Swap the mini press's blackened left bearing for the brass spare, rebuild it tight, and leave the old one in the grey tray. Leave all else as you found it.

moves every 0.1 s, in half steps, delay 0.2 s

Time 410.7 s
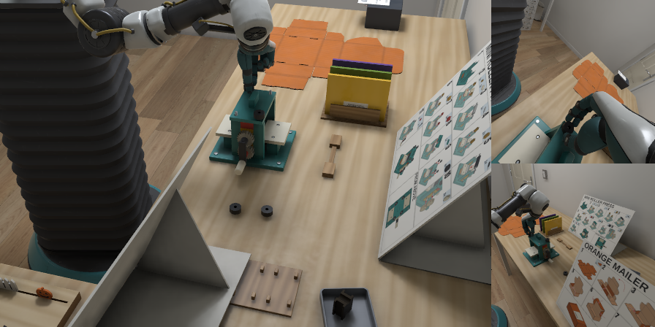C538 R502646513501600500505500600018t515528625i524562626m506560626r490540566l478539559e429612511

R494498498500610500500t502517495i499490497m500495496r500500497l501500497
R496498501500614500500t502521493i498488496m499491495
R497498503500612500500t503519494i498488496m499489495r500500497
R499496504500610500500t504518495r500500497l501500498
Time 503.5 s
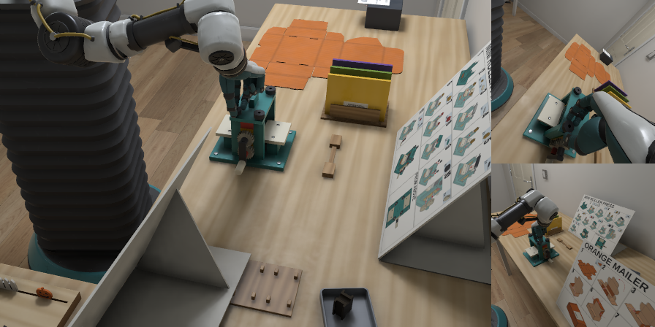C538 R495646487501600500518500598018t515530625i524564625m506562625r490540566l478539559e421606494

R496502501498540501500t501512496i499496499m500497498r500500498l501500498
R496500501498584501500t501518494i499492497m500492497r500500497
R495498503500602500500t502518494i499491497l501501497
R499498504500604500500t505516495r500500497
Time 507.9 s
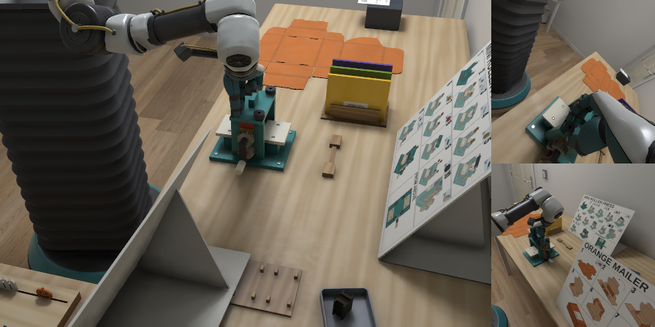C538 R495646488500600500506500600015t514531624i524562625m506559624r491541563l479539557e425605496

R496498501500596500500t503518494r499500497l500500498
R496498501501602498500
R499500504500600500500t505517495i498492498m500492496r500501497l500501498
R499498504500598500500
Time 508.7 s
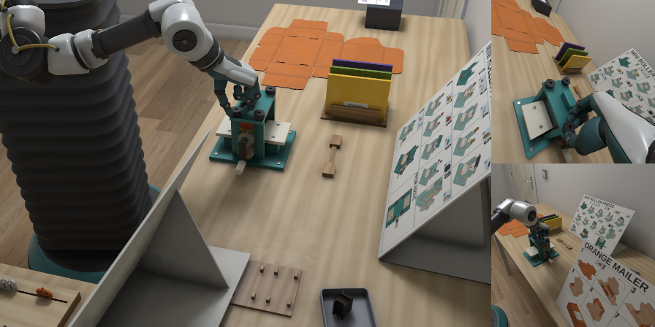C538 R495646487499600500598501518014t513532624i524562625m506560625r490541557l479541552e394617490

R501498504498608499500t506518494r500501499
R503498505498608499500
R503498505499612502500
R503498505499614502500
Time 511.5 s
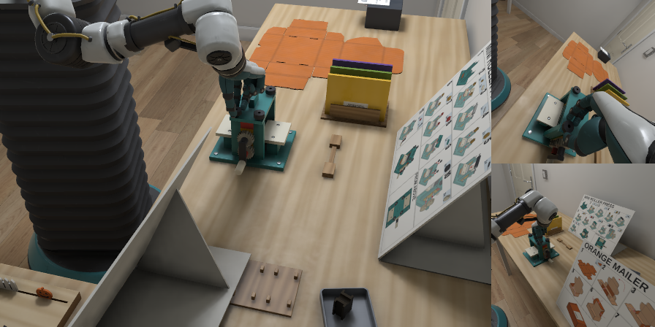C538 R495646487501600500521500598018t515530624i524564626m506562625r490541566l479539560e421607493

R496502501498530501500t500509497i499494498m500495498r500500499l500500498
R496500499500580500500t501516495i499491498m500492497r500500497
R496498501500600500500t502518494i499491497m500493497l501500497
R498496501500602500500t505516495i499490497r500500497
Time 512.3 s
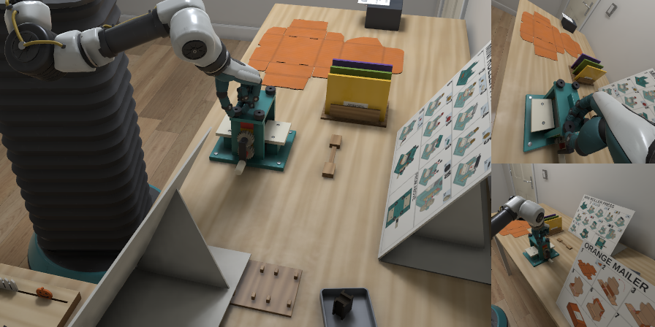C538 R495647487499600500589501546015t513532624i524562625m506561624r491541561l479540555e397614487

R500496506499604498500t506516495i498491497r499501497l500500498
R500496506498606499500
R501496504498608499500m500494498l500501498
R501496504498610499500
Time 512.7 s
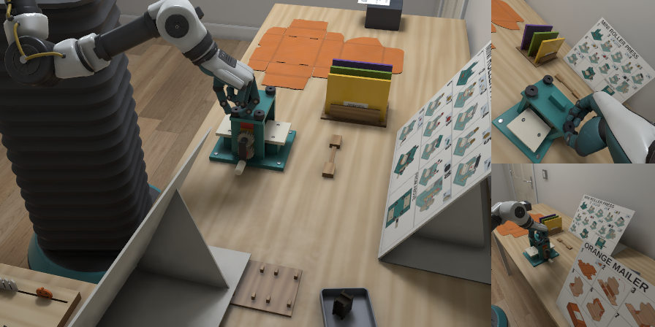C538 R494647487499600500596501472015t514531624i524562625m506560624r490541558l479540553e396625502

R501496504498612499500r500501499
R503496505498614499500
R503496505498614501500
R503496503498612501500t506516495i498490497r500501499l500501499
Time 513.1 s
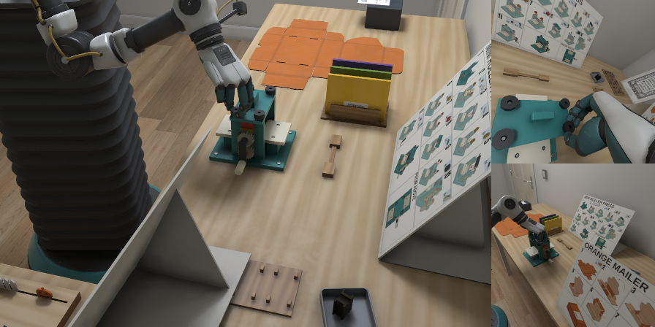C538 R494647488500600501544501410015t514531624i524562625m506560624r490542557l478541551e410629524

R503494503498604499500t504512497i499493498m500496498l500501500
R503490503498566499500t501504499i500498499m500499499l500500501
R504488501498518499500t500499500i500501500m500501500r500499501l500499501
R502490501498458499500t500497500i500503500m500503500
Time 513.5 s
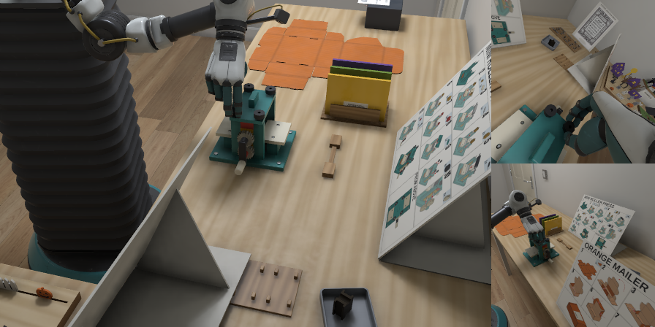C538 R494647488500600501478501402016t513531624i524562625m506561624r490543556l478542551e425622531

R500490500501412498500t501495500i500506500m500506500
R498492501501394498500t502494500i500506500m500507500r500499504l501499503
R498494501498388499500t501496500m500506500
R498498501498386499500m500503500
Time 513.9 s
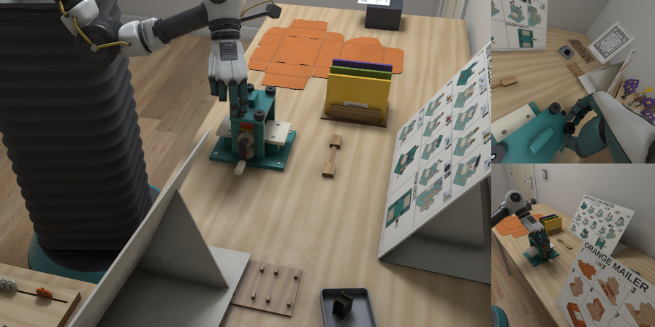C538 R495646488499600501529501404026t514526624i524568625m506567625r490541558l478541552e415628527

R499496502501388498500r500499505l501498503
R499496502501390498500l501498503
R499496502502394499500r500500504
R499496504502398499500r500500502l500500502
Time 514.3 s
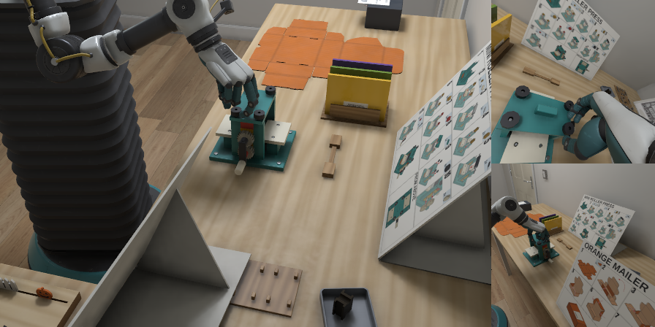C538 R495646488499600499591500458031t514524624i524569625m506570625r490540564l479538557e399627507

R499494502502398499500t501500501m501499501
R498496501502402501500
R500496500502406501500i500499500l500501501
R500496500502404499500t500506500i500495500m500495500
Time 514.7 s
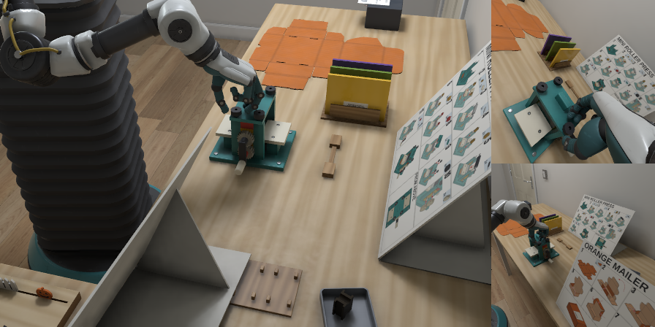C538 R494646488499600499595501532031t515524625i524569625m507569625r490540566l479538559e396615488

R500496500502402499500m500494500
R500496500502400501500t500506500i500495500m500494500
R501496502500396500500t500505500i500495500m500494500
R498498506500408500500t500505500i499500500m500501500
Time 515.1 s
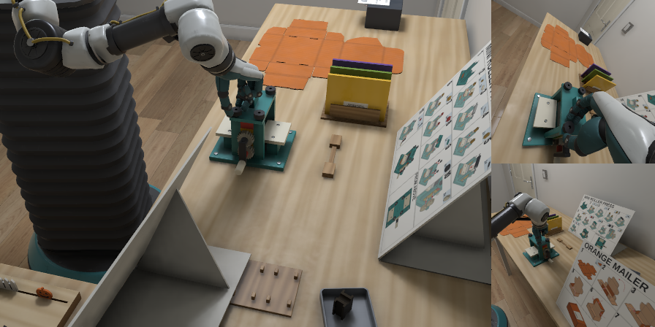C538 R495646487500600499549500587020t515529625i524565625m506563625r490540566l479539559e411609489

R496500505501446502500t500503499i499498499m500498499
R495500503499478502500t501510497i499496499m500496498r500501498l500500498
R495500503t501517494i499492498m499492497r500500497l501500497
Rt502519494i499491498m499492497
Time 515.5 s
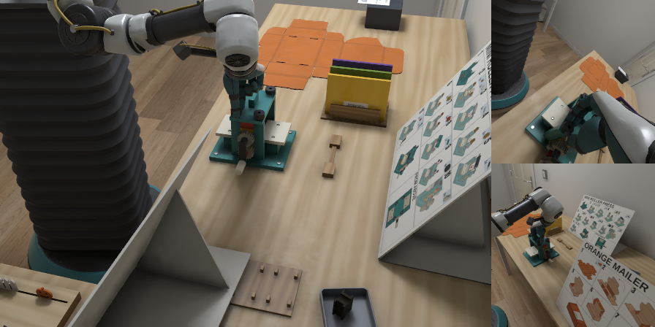C538 R495646488500600500506500600017t515530625i523563625m506561625r490540565l479539559e425605496

Rt502519493i499491497m499492496r500500497l501501497
Rt502519494m500492497r500500497
R498498501500518500500l500500498
R498498501500556500500r500500497l500500498
R498498501498588499500
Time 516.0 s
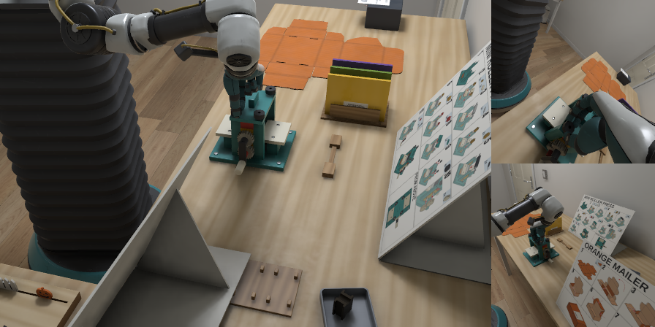C538 R495646488500600500507500600015t515531624i523562625m506559624r490540561l479540555e424605496

R496498501500600500500t503519494r500501497l500501498
R497500503500602500500
R499500504500600500500
R499498504501598498500r499501499l500501499
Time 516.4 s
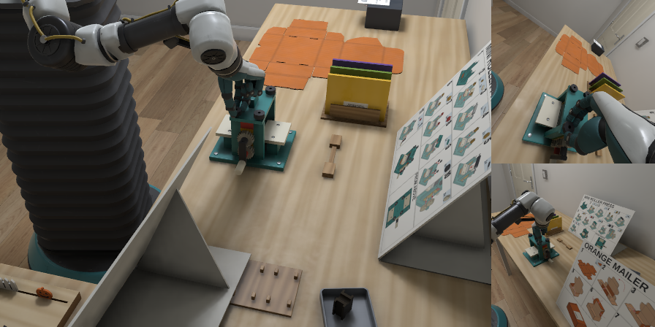C538 R495646487500600500564501577014t514532624i524562625m506560625r491541558l479540553e404611487

R498498506501588498500
R500498506501578498500
R501498504500562500500t504518494r500501499l500501499
R501498504498546499500t504514496i499494498m500494497
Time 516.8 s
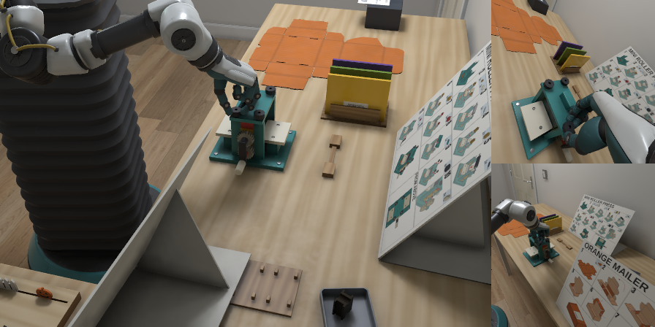C538 R494646487500600500596500526015t514532624i524562625m506560625r490541557l478541552e395616489

R501494504498528499500t501505499i500498499m500498499l500499500
R501492504500510500500t500499500i500501500m500501500r500499501l500499501
R501492504500478500500t500497500i500503500m500503500
R501492504501450498500t500496500i500505500m500505500
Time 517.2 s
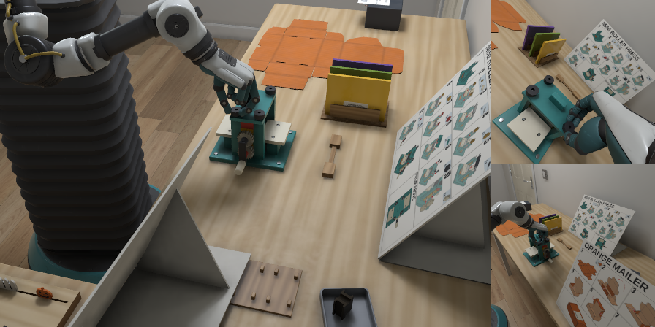C538 R494646487500600500600500492016t514531624i524563625m506561625r490542556l478542551e394622496

R499494502501440498500t501494500i500507501m500509500r500500503l500500502
R498496499500442500500t502506500i500497500m500496500r500499509l501498508
R499498502500462500500i500496500m500495500
R501502502501484498500t501507500i500494500m500495500
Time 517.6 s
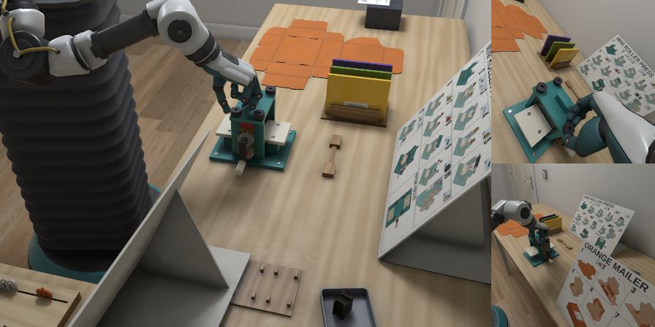C538 R494646488500600500597500526028t514525625i524569625m506568625r490541559l478541553e395615488

Rt500501499i500496500
R499500502500498500500i500495500
Ri500495500
Rt500506499i500498499m500498499
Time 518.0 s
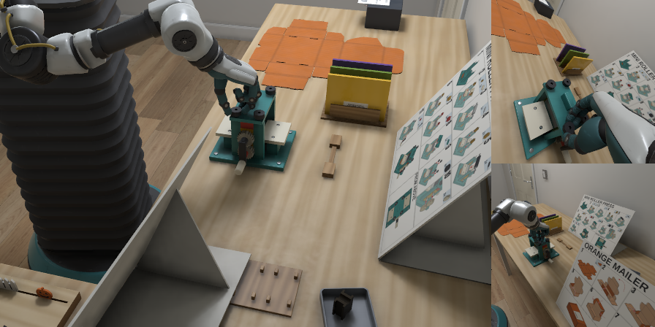C538 R495646488500600500592500538019t515529625i524562626m506563625r490540566l479539560e396614487

R499498502500516500500t501514497i499496498m500494498r500500498l500500498
R499498502500536500500t501516496i499495498r500500497l501500497
R499498502500558500500t501513496i499495498
R499498502500574500500t502514496i499494498m500494497r500500497l501501497
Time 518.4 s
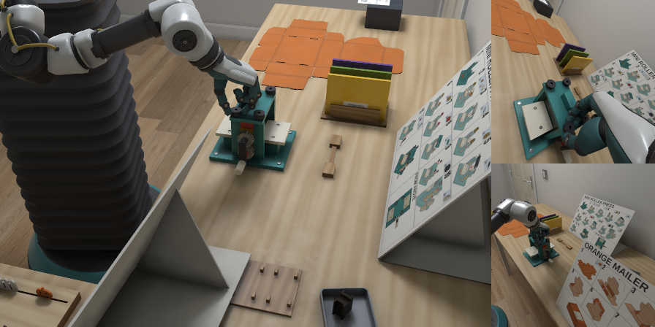C538 R495646488500600500595500531016t515530624i524561625m506562625r490540565l478539559e395616489

R501498502500574500500t503515496i498493498m499493497r500500497
R501498502498564499500t503517495i498492498m499492497l500500498
R501496502498548499500t504519494i498492497m499491496r500500497l500500498
R499496502498534501500m500492497l500500498
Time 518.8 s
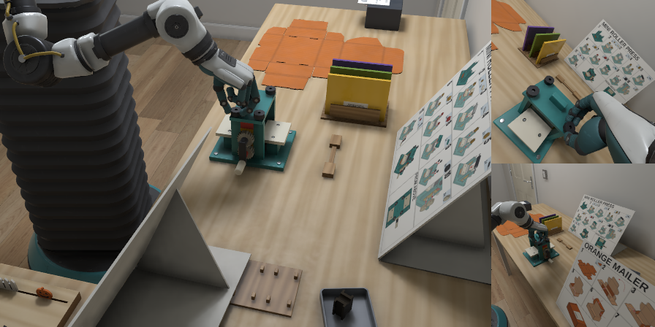C538 R494646488500600501598500481015t514531624i524560625m506562625r490540561l479540555e395625500

R499498502499520502500t505519494r500501497l500501498
Ri498492497l500501498
hold
Rt506518494r500501499l500501498
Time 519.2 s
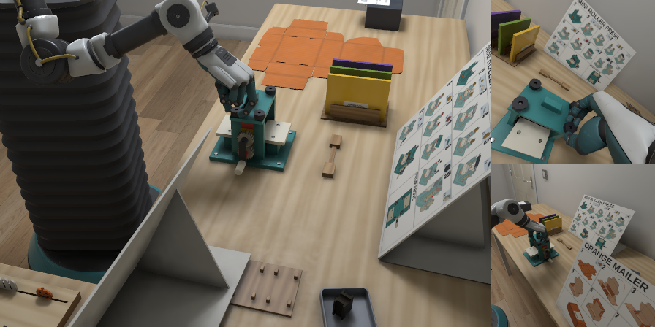C538 R494647488500600500592500461014t513532624i524560625m506562625r490540559l479540553e398627506

hold
hold
R502498501r499501499
hold
